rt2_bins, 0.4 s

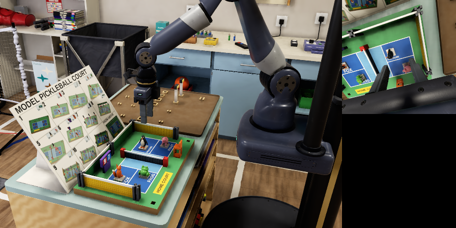R 490 166 141, 0 0 -100, -3 -100 0, 46. Base. Camera 120 1118 656, 25 -86 -44, -96 -29 1

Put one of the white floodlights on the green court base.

0 130 50 131 128 128 128 148 128 128 128
